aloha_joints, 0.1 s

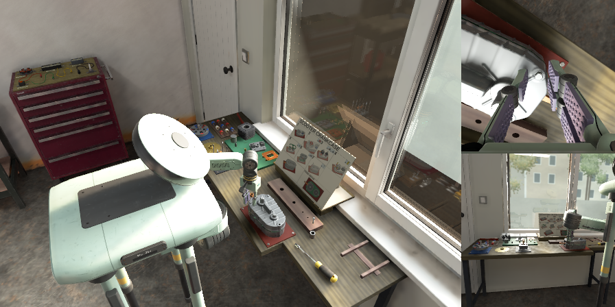R joints -103 98 79 132 77 94 119, 507 208 97, 0 0 -100, -53 85 0, 28. Torso joints 588. Base. Camera -6 -764 1209, 32 73 -60, 90 -43 -4
[-1.804, 1.704, 1.371, 2.295, 1.337, 1.633, 2.076, 0.23, 0.588, 0.000, 0.000, 0.000]

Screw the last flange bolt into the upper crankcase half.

[-1.801, 1.718, 1.344, 2.286, 1.310, 1.646, 2.073, 0.23, 0.588, 0.000, 0.000, 0.000]
